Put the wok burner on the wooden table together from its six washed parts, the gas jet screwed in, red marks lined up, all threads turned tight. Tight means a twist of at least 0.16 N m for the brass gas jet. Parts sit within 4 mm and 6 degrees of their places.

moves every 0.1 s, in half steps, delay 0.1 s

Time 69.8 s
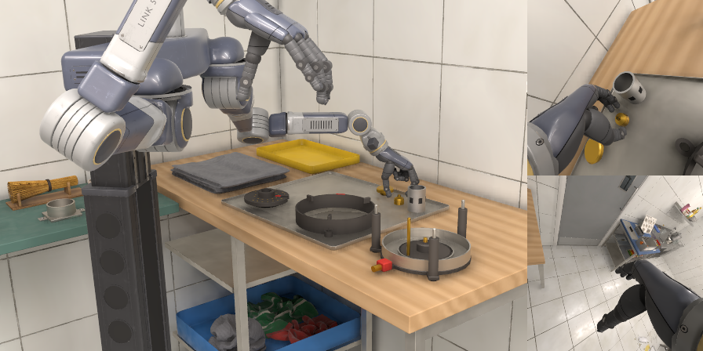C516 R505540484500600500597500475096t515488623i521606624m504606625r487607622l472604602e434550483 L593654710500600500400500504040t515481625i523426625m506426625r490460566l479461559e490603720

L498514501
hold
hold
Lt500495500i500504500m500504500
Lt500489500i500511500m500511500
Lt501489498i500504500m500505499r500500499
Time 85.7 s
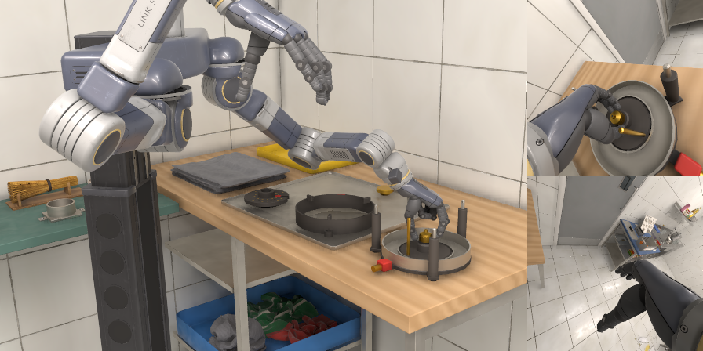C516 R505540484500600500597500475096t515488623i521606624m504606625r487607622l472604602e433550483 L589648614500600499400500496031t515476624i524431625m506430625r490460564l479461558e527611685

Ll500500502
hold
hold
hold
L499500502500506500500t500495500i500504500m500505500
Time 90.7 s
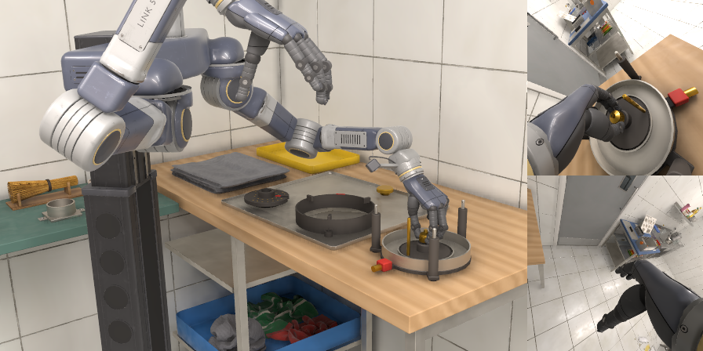C516 R505540484500600500597500475096t515488623i521606624m504606625r487607622l472604602e433550483 L589649615500600501447499585020t516470624i524436625m506434625r490460562l479460556e525607695

L500498500498594501500t500480493i498508497m500510496r500500497l500500498
L498498501498600501500t499481494i499507498m500509497l500500498
L498498499500604500500t499483494m500508497r500499497l500499498e564452426
L498498499498580501500i499507498l500499498
L497496497498538501500t498484495r500499498
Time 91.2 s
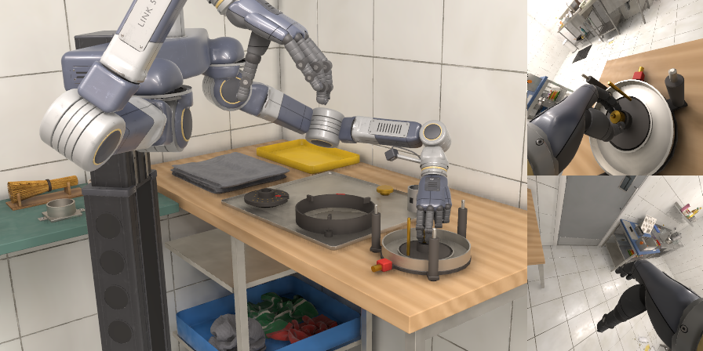C516 R505540484500600500597500475096t515488623i521606624m504606625r487607622l472604602e433550483 L589649615500600500534500594020t517470624i524436625m506435625r490460558l479459553e538597683

Li498506498r500499498l500499498
Lt498482495
Lt498483495
L498498499500496500500t499492498i500503500m500504499
L498498499500492500500t501500500i501500500m500499500r500500501l500500501
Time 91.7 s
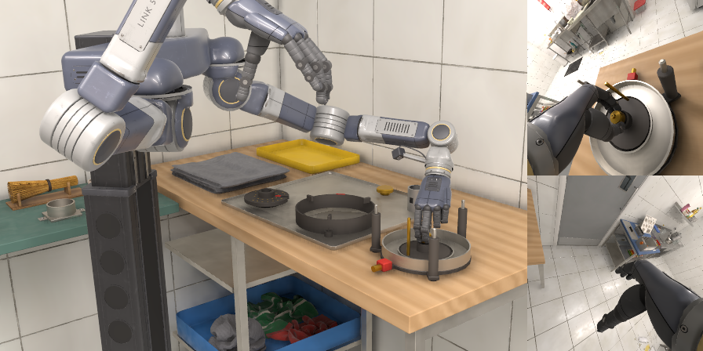C516 R505540484500600500597500475096t515488623i521606624m504606625r487607622l472604602e433550483 L589649615500600499542500591021t516471624i523436625m506435625r490459556l478458551e540595679

L498498499502464501500t500502500i500499500m500498500
L496500499502422501500t500502500i500497500m500497500e458532558
L496500501500400500500t500502500i500497500m500497500
L494500502500400500500e440548546
L494500500500402500500e439566511
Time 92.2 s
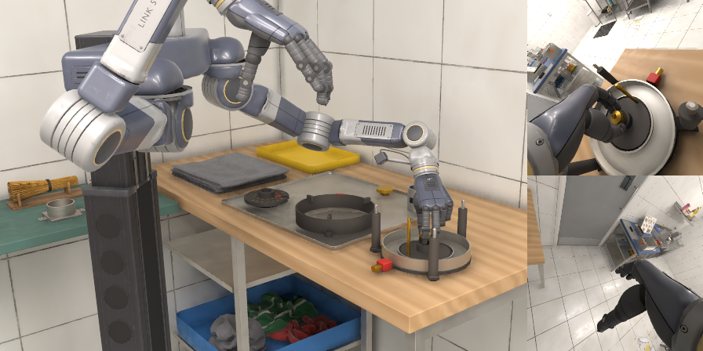C516 R505540484500600500597500475096t515488623i521606624m504606625r487607622l472604602e433550483 L589649614500600501484499599028t516474625i524432625m506431625r491459557l478458552e532601690

L498498499498404501500t499501500r500501502l501502502
L500498500500404500500r500502503l500501503
L501500502500404500500i499499500r500501506l501502505
L499500502500402500500r500500504
L499500502500396500500l500500503
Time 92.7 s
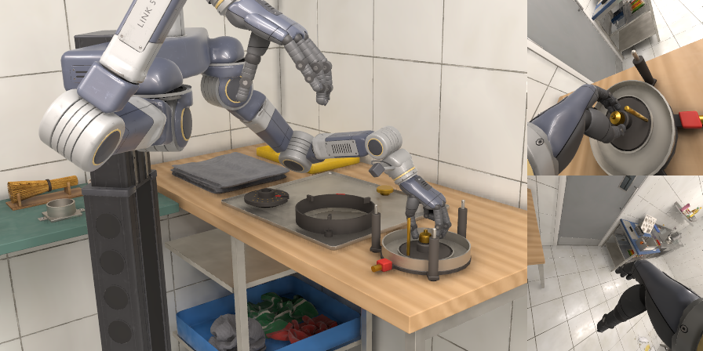C516 R505540484500600500597500475096t515488623i521606624m504606625r487607622l472604602e433550483 L589648614500600499412500548029t516475625i524431625m506431625r491460562l479460556e520615689

L498500501502398499500t499501500r500500502l500500502
L498500501502432499500l500500502
L499502502502472499500r499500502
L497502505l500500501
Lr500500502
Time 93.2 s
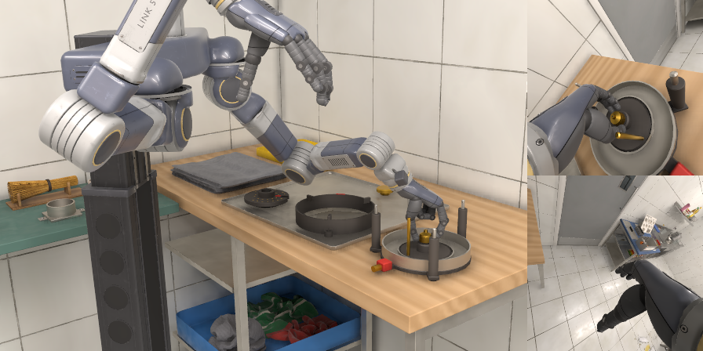C516 R505541484500600500597500475096t515488623i521606624m504606625r487607622l472604602e433550483 L589648614501600500401501490030t515476625i523431625m506431625r490460565l479461559e522619677

hold
hold
hold
L498502501
hold
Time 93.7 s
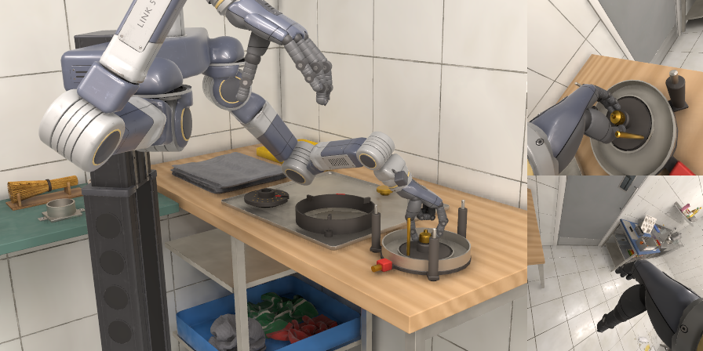C516 R505540484500600500597500475096t515488623i521606624m504606625r487607622l472604602e433550483 L589648614501600500400501490030t515476625i523431625m506431625r490460566l478461559e522619677

hold
hold
L499498502500506500500t500494500i500504500m500505500
L499498502500518500500
L499500502501554502500t500494500i500505500m500505500e491494540
L499500502501590502500t500496499i500501500m500502499
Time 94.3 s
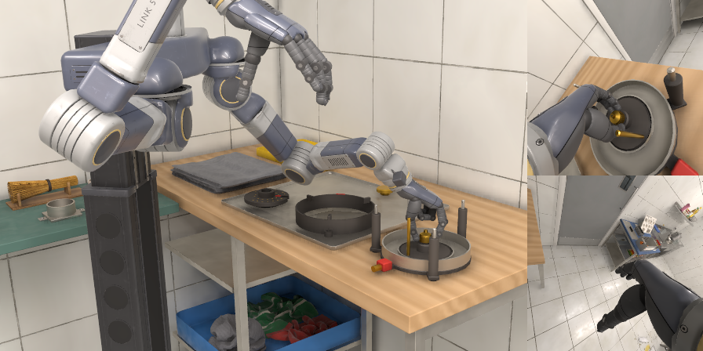C516 R505540484500600500597500475096t515488623i521606624m504606625r487607622l472604602e433550483 L589649614500600500400500496024t515472625i523433625m506433626r490460566l478461559e522619678

L499498502498602501500t501487496i500505499m500507497r500499498l501500499e493474562
L499498502498600499500t501478492i499509497m499510495r500500497l501500497
L499498502498598499500t501480493
L498498501500596500500t500480493i499509497m500511496r500500497
L500496500500596500500r500500497l500500498
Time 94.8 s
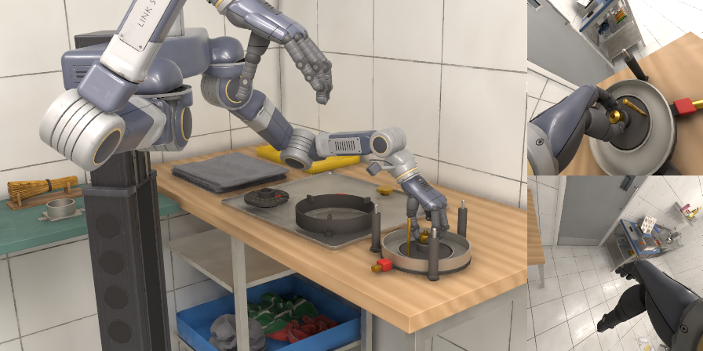C516 R505540484500600500597500475096t515488623i521606624m504606625r487607622l472604602e433550483 L589649614500600501434499575020t516470624i524436625m506434625r491460564l479460557e522612691

L500496500498598501500t500479493i498509497l500500498
L498496501498600501500r500500497l500500498
L498496499498604501500t499479493l500499498
L498496499498592501500r500500497l500499498
L497494497498550499500
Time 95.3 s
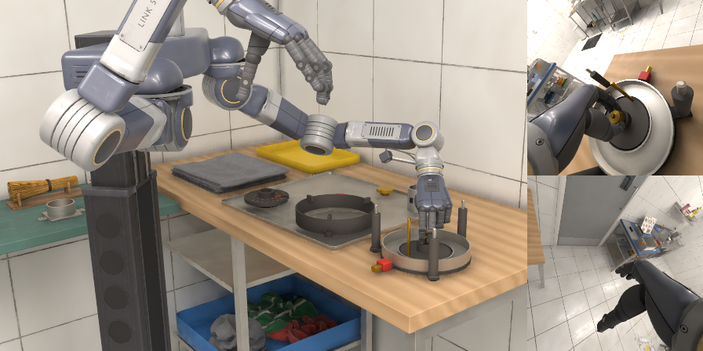C516 R505540484500600500597500475096t515488623i521606624m504606625r487607622l472604602e433550483 L589649615500600501521499598020t517470624i523436625m506435625r491460560l479460554e536601683

L497494497500516500500t499480494i499508498m499509497r499499498l500499498
hold
L497494497500500500500t498481494
L498498501i499507498r500499499
hold
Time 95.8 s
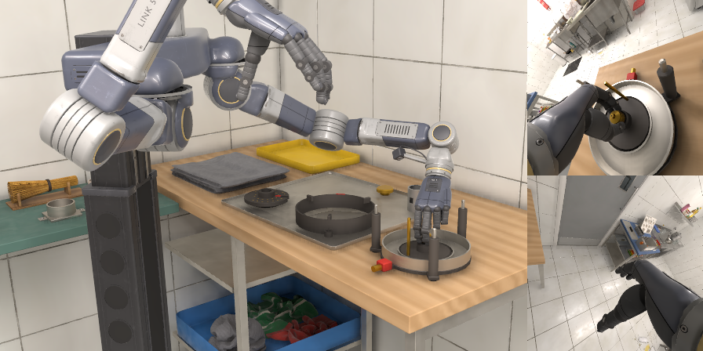C516 R505540484500600500597500475096t515488623i521606624m504606625r487607622l472604602e433550483 L589649615500600500542500591020t517471625i524436625m506435625r490459557l478459552e540598678

hold
Lr500498499
Lt498487496i499505499m500506498r500499500
L497498497500494500500t499496499i500501499m500502499
L496496495500480500500t500501500i500499500m500499500r500501500
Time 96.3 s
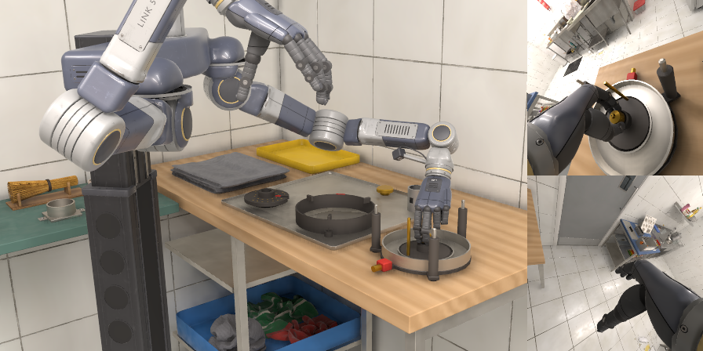C516 R505540484500600500597500475096t515488623i521606624m504606625r487607622l472604602e433550483 L589649615500600500542500591021t516471625i524435625m506435625r490458556l478459551e540598678

L497498497502442499500t500502500i500498500m500498500r500501500
L498500499502408499500t500502499i500496500m500496500e445546562
L496498501500398500500t500502499i500496500m500496500
L494498502500400500500i500498500
L496500501500404500500t500501500
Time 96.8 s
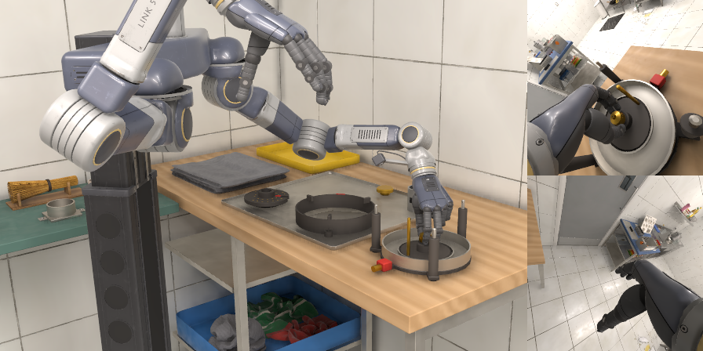C516 R505540484500600500597500475096t515488623i521606624m504606625r487607622l472604602e433550483 L589649614500600501475499597029t516475624i524432625m506431625r490459556l478459551e529606689

L498498501498406499500r500502502l500501503
L500498500498404499500t499500500i500499500r500501506
L500500500500402500500m501500500l501503504
L498500501500400500500r500500504l501501505e503524451
L499500502500394500500r500500502
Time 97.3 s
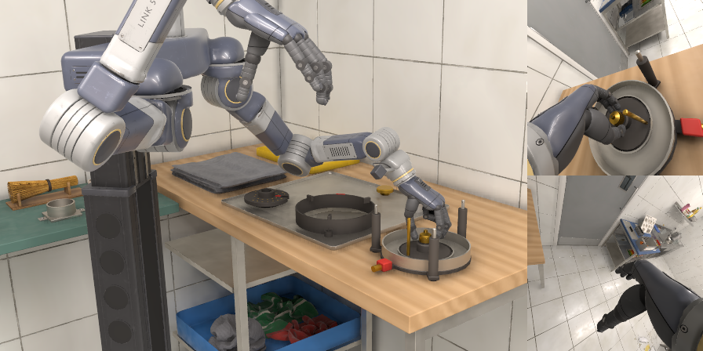C516 R505540484500600500597500475096t515488623i521606624m504606625r487607622l472604602e433550483 L589649614500600500408500540031t515476624i524431625m506431625r490460562l479461555e520617687

L499498502502412499500r500500502
L499500502502454499500r500500502l500500502
Lr500500502
L499500504501498502500
Lr500500501
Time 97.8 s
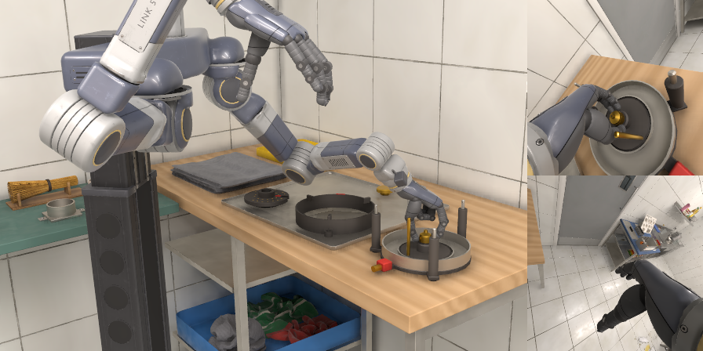C516 R505540484500600500597500475096t515488623i521606624m504606625r487607622l472604602e433550483 L589649614501600500400501491031t515476624i524430625m507431625r490460565l479461559e522619677

hold
hold
hold
hold
L499500504
hold
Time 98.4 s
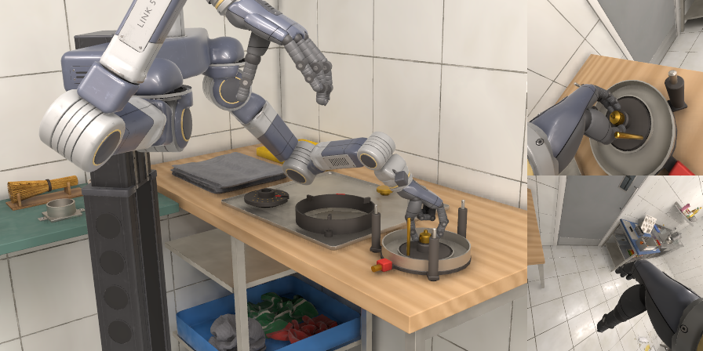C516 R505540484500600500597500475096t515488623i521606624m504606625r487607622l472604602e433550483 L589649614500600500400500491031t515476624i524430625m507431625r490460566l479461560e523619677

hold
hold
L499498502500506500500t500496500i500504500m500505500
L499498502500518500500
L498500501500554500500t500496500m500505500e489492541
L496500501500588500500t500499500i500504500m500501500
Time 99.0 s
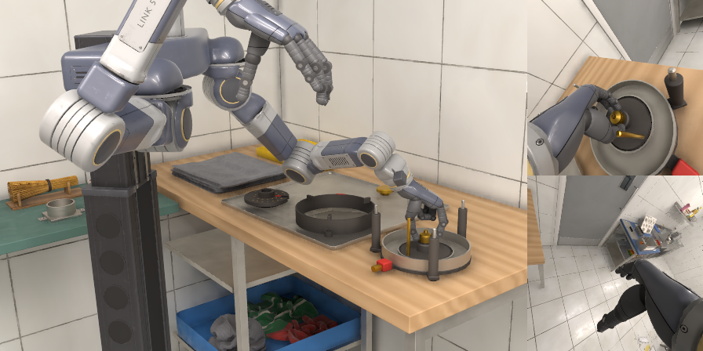C516 R505540484500600500597500475096t515488623i521606624m504606625r487607622l472604602e433550483 L589649614500600500400500497025t515473624i524433625m507434625r490460566l479461560e522619678

L497498503500600500500t500490497i499504499m500506497r500499499l500500499
L499498502498600501500t502476492i498510497m499513495r500500497l500500497e508464550
L499498502498598501500t503468486i498515494m499517492
L499498502498596501500t502470488i498514495m499516493r500500497l501500497
L498498501500596500500i498514495m500516493r500500497l501499498
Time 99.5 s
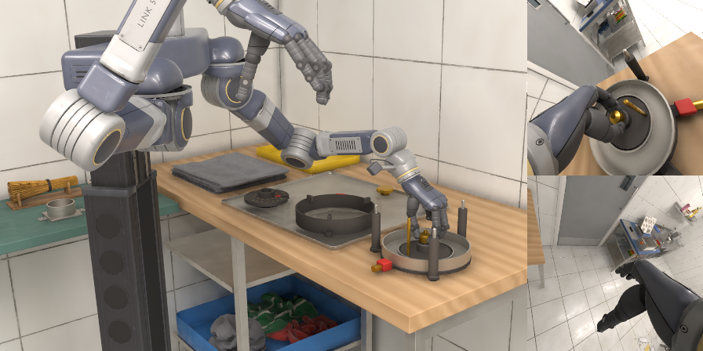C516 R505540484500600500597500475096t515488623i521606624m504606625r487607622l472604602e433550483 L589649614499600501434499575019t517470623i524436625m506435625r491460563l479461557e522612692

L500498500500598500500t501473490l501499498
L500498500498600501500t500476491i498512497m500514495r500500497l500500498
L498496501498604501500t500477492i498510497m499512495l500500498
L498496499498592499500t499479493i498509497m499511496r500499497l500500498
L498496499498552499500t499481494i498509497m500510496l500499498
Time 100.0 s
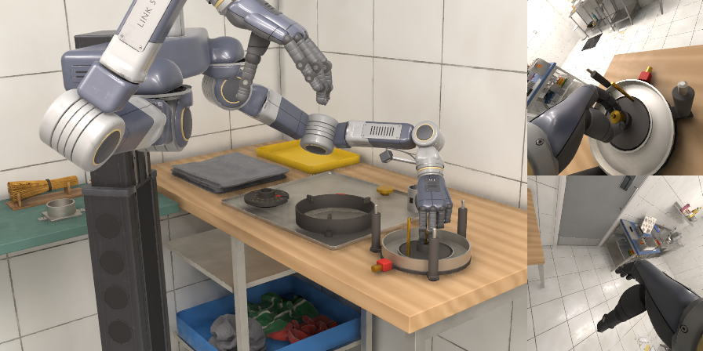C516 R505540484500600500597500475096t515488623i521606624m504606625r487607622l472604602e433550483 L589649615500600501521499598019t517470624i524436625m506436625r491460559l479460554e536601683

Lt498483495i499508498r499499498
L498496499500502500500i499507498m500508497r499499499l500499499
Lt498483495l500499499
Lt498484495i499506498m500507497r500499499
L498498499500498500500t499490497i499503499m500504498e503492503
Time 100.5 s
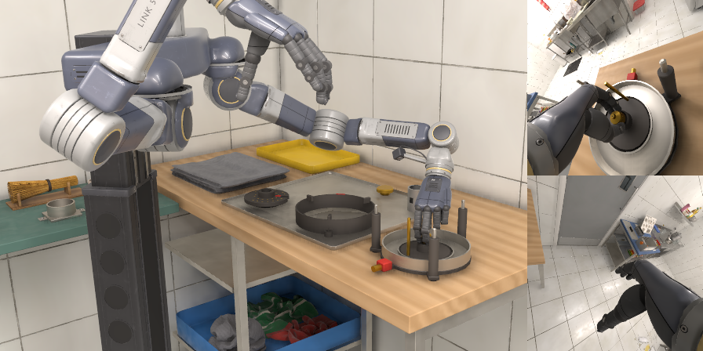C516 R505540484500600500597500475096t515488623i521606624m504606625r487607622l472604602e433550483 L589649614500600500543500591020t516471624i524436625m506436625r490459557l478459552e540598678

L498498499500492500500t500498500i500501500m500501500r500501500e498498509
L498498499500472500500t500501500i500499500m500499500r500501501l500501501e485514521
L498500501502434499500t500502500i500498500m500498500
L497500503502406499500t500502500i500496500m500496500
L494500502500400500500t500502500
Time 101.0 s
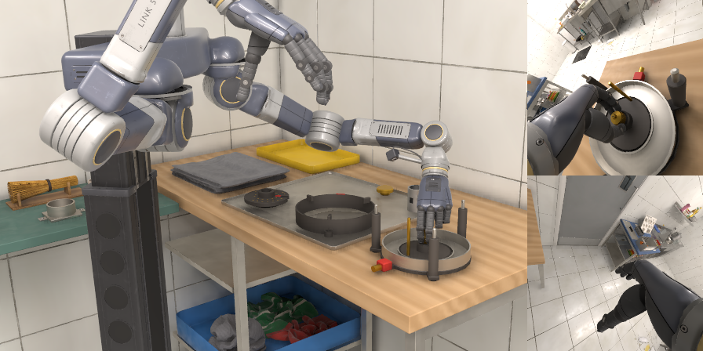C516 R505540484500600500597500475096t515488623i521606624m504606625r487607622l472604602e433550483 L589649614500600501518499598025t516474624i524435625m506435625r490459557l478459552e536601683

L496500501498400499500m500497500r500500501l501500501e441554527
L498500501498402499500i500499500r500500504l501501504
L500498500500404500500t499500500i500499500r500501504
L500498500500404500500m501499500r500500506l500501502
L498498501500402500500r500500504l500500502
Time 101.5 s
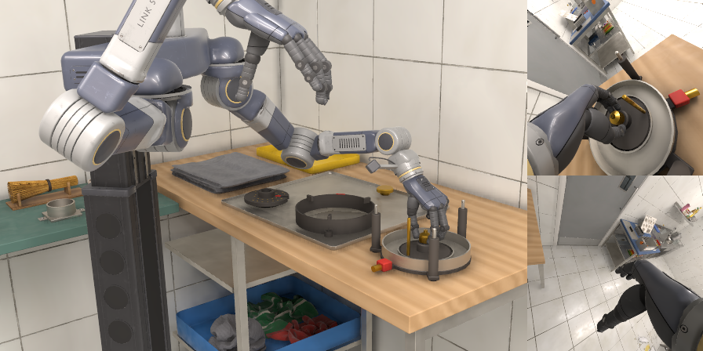C516 R505540484500600500597500475096t515488623i521606624m504606625r487607622l472604602e433550483 L589649614500600500432500574030t516476624i524432625m506431625r490460561l479460555e521613690

L499500502500400500500r500499503l500500502
L499500502502394499500r500500502
L499500502502420499500l500500502
L499500502502462499500
hold
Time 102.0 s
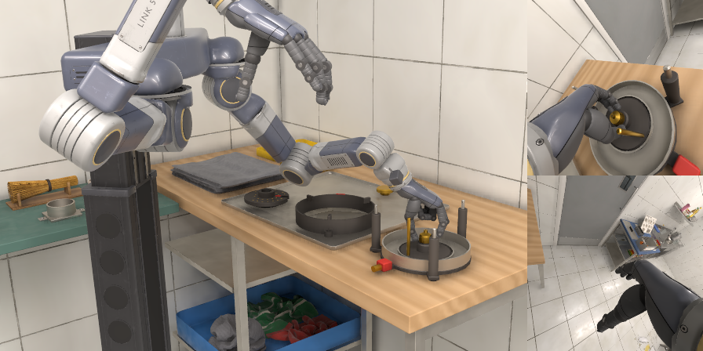C516 R505540484500600500597500475096t515488623i521606624m504606625r487607622l472604602e433550483 L589648614501600499400501495030t515476624i524431625m507430625r490460565l478460558e521620677

hold
hold
hold
L498500501500506500500t500495500i500504500m500505500
L499500502500518500500e499494517
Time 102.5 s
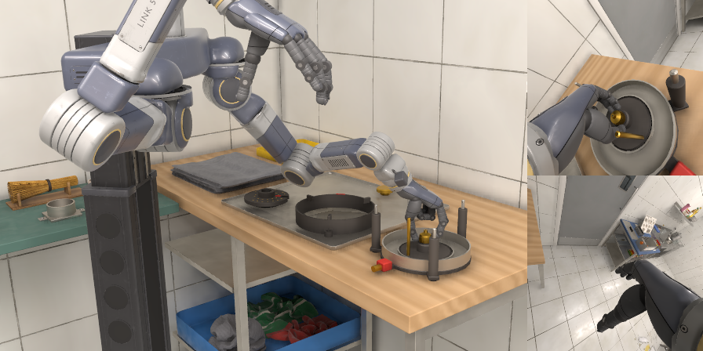C516 R505540484500600500597500475096t515488623i521606624m504606625r487607622l472604602e433550483 L589649614501600500400501490030t515476624i524431625m507430625r490460566l478460559e522620676

L499500502501554502500t500495500i500504500m500505500
L499500502501590502500t500497499i500501500m500502499
L499500502498602501500t500487496i499505498m499506497r500500499l501500499e492478559
L499498502498600501500t501477492i498510497m499511495r500500497l501500497
L499498502498598501500t502474490i498512496m499512495
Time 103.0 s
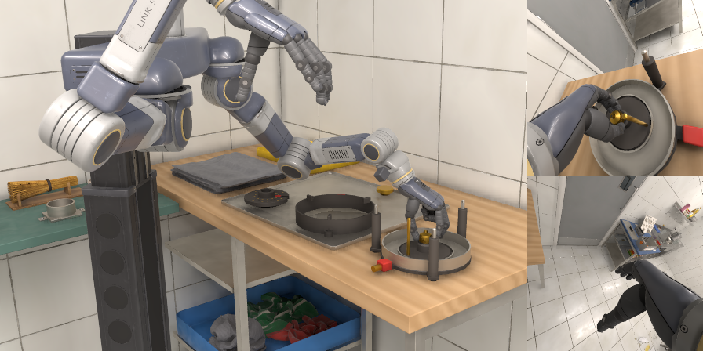C516 R505540484500600500597500475096t515488623i521606624m504606625r487607622l472604602e433550483 L589649614500600501412499547022t516471624i524435625m506434625r490460566l478460559e520617686

L499498502498598501500t501473490i498512496m500513495r500500497
L500498500498600501500t501474490r500500497l500500498
L500498500498602501500l500499498
L500496500498606501500t500476491i499511497m500511496r500500497l500499498
L499496498498608501500t499477492i499510497r500500497l500499498
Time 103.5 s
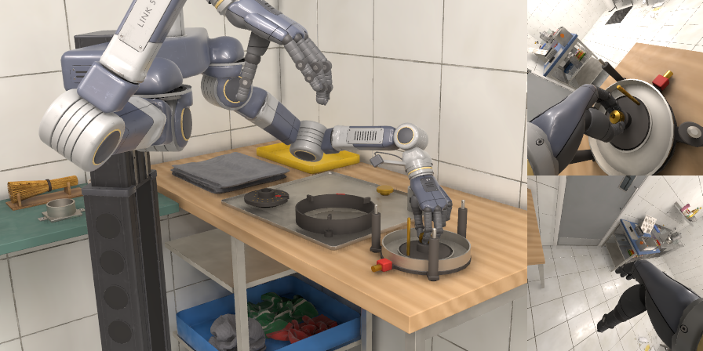C516 R505540484500600500597500475096t515488623i521606624m504606625r487607622l472604602e433550483 L589649615500600501485499599019t517470624i523436625m506435625r490460561l479460555e529606688

L499496496498584501500t499478492l500499498e555450438
L497494497498542501500t499480493i498509497m500510496r500499498l500499498
Lt498480493m500509496l500499498
Lt498481494i498508498m500508497
Lt498482494r499499499
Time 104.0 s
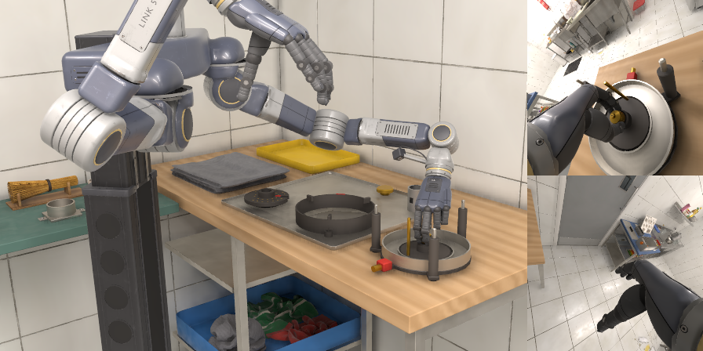C516 R505540484500600500597500475096t515488623i521606624m504606625r487607622l472604602e433550483 L589649615500600500542500591020t517470624i524436625m506435625r491459557l478458552e540598678

L497496497500496500500t499491497i499504499m500504498r500499500
L497498497500492500500t501500500i501500500m500501500r500500501l500500501
L498498499500466500500t500501500i500498500m500499500r500501501
L498498499500426500500t500502500i500497500m500497500
L496500501500402500500t500502500i500496500m500496500e440546561
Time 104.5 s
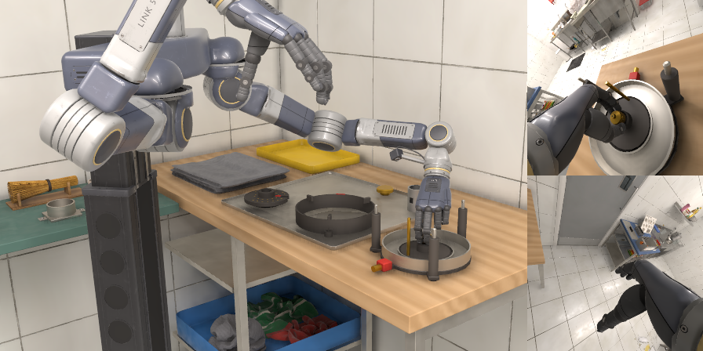C516 R505540484500600500597500475096t515488623i521606624m504606625r487607622l472604602e433550483 L589649614500600500532500595023t517473624i524435625m506435625r490459558l478458552e538600681

L496500501500396500500i500498500
L496498501500396500500i500500499m500499500e440556517
L498498499498400501500t500501500i499500500r500500502l501502502
L499498498498400501500t499501500i500499500r500500504l500501503
L500500500500398500500m500499500r500501504l501502505
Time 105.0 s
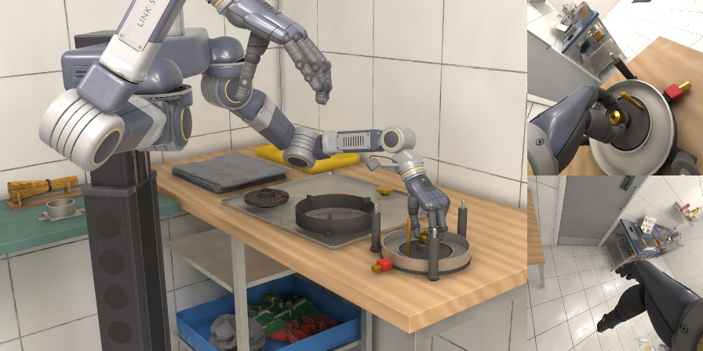C516 R505540484500600500597500475096t515488623i521606624m504606625r487607622l472604602e433550483 L589649614500600500442500581028t516475624i524432624m506431625r490460558l478459552e522613690

L498500501502396499500r500502503
L499500502502394499500r500500502l501501504
L499500502500402500500r500500502l500500502e522510438
L499500502500440500500l500500502
Lr500500502
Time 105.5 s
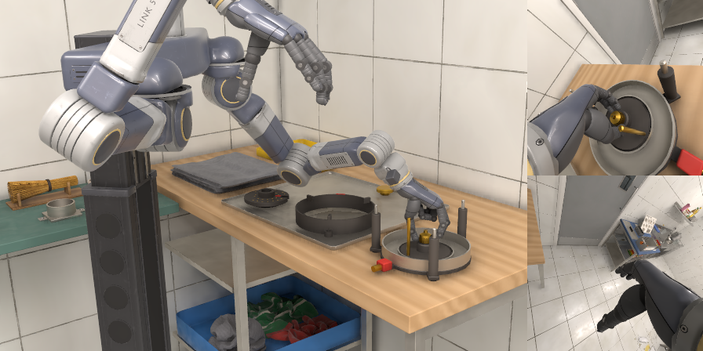C516 R505540484500600500597500475096t515488623i521606624m504606625r487607622l472604602e433550483 L589649614500600499400500500030t516476624i524431625m506430625r490461564l479461558e520621677

hold
Lr500499501
Lr500499501
Lt499499500i500499500
L498500501500502500500t499495500i500503500m500505500
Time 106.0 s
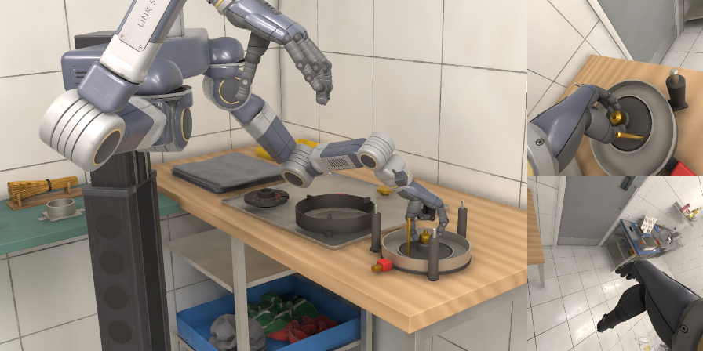C516 R505540484500600500597500475096t515488623i521606624m504606625r487607622l472604602e433550483 L589649614500600500400500491030t516476624i524431625m506430625r490460566l479461559e521621676

L499500502500508500500
L499500502500538500500t500495500
L499500502500578500500t500501500i500503501m501500500
L497500503500598500500i500503501e490480561
L499498504500600500500t500491498i499502500m500504499
